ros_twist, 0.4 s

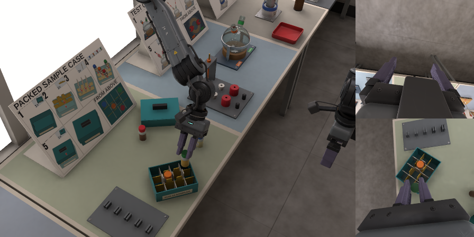R 373 -418 115, 48 -23 -85, -44 -90 0, 23. L 463 -9 261, 0 -1 -100, 86 -51 1, 94. Base. Camera 1167 -409 1112, -69 -3 -73, -4 100 0

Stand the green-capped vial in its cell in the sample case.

right_twist: {linear: {x: 0.000, y: -0.001, z: -0.071}, angular: {x: 0.00, y: 0.00, z: 0.00}}
right_gripper: {position: 0.014}
left_twist: {linear: {x: 0.000, y: 0.000, z: 0.000}, angular: {x: 0.00, y: 0.00, z: 0.00}}
left_gripper: {position: 0.094}
cmd_vel: {linear: {x: 0.000, y: 0.000}, angular: {z: 0.000}}
